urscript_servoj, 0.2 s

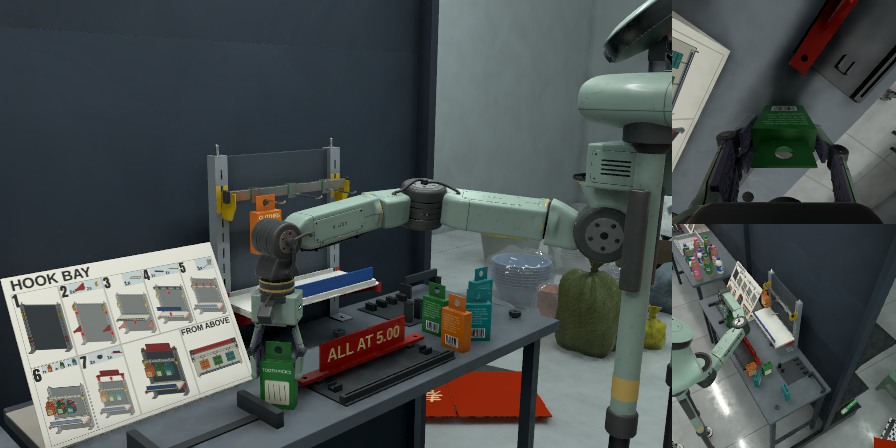R joints -24 96 -99 66 -81 85 -36, 579 538 73, 0 0 -100, -82 -57 0, 65. Torso joints 618. Base. Camera -335 1269 575, 71 -68 -19, -69 -72 0
servoj([-0.4237, 1.6799, -1.7215, 1.1452, -1.4083, 1.4790, -0.6207])
rq_move(117)
set_torso([0.618])
set_base([0.000, 0.000, 0.0000])

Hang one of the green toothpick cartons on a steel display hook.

servoj([-0.4210, 1.6890, -1.7158, 1.1461, -1.4019, 1.4883, -0.6224])
rq_move(125)
